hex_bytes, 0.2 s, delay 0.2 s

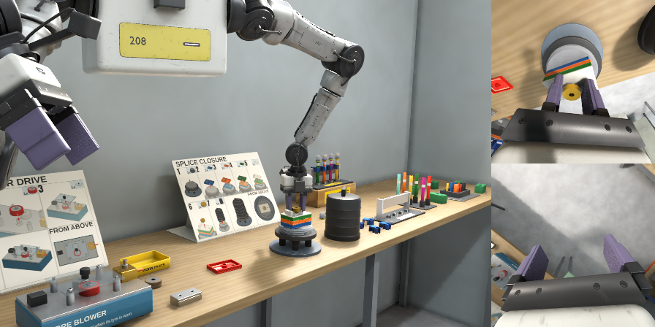R -199 65 515, 57 82 -7, 3 -10 -99, 94. L 168 361 1482, 0 100 0, 99 0 14, 33. Base. Camera 502, 0 15 99, 100 -1 0

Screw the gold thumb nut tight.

8008008008008008000008027F07FF7FB8016BCC80800800800
